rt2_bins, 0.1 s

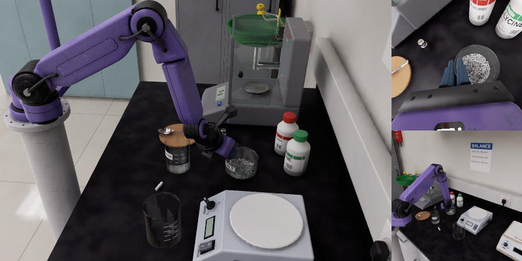R 516 47 45, 39 57 -72, 83 -56 0, 9. Camera 515 -806 686, -9 83 -56, 99 11 -1

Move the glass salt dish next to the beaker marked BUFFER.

0 128 128 128 128 128 128 166
